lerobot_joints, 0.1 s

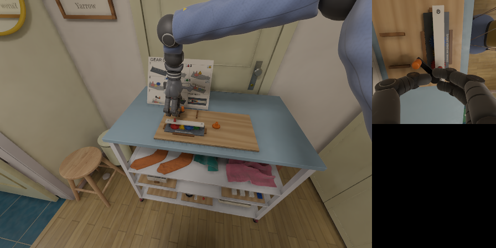R joints 117 4 -107 97 -70 28 8, 683 180 104, -5 4 -100, -99 9 5, 6, tips 0 -17 159, 15 6 160, -15 17 161. Torso joints 562. Base. Camera 140 14 525, 74 15 -66, 19 -98 0
{"j1.pos": 117.5, "j2.pos": 4.4, "j3.pos": -107.0, "j4.pos": 96.6, "j5.pos": -69.7, "j6.pos": 27.9, "j7.pos": 8.5, "grip.pos": 4, "thumb_x.pos": 0.0, "thumb_y.pos": -16.9, "thumb_z.pos": 159.0, "index_x.pos": 15.2, "index_y.pos": 5.7, "index_z.pos": 159.7, "middle_x.pos": -15.2, "middle_y.pos": 17.1, "middle_z.pos": 160.9, "t1.pos": 562.0, "forward.pos": 0.0, "left.pos": 0.0, "turn_left.pos": 0.0}

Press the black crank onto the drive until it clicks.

{"j1.pos": 116.4, "j2.pos": 5.3, "j3.pos": -105.3, "j4.pos": 97.8, "j5.pos": -70.9, "j6.pos": 26.3, "j7.pos": 18.4, "grip.pos": 0, "thumb_x.pos": 0.0, "thumb_y.pos": 2.9, "thumb_z.pos": 145.9, "index_x.pos": 15.2, "index_y.pos": -4.5, "index_z.pos": 154.3, "middle_x.pos": -15.2, "middle_y.pos": -4.8, "middle_z.pos": 146.9, "t1.pos": 562.1, "forward.pos": 0.0, "left.pos": 0.0, "turn_left.pos": 0.0}
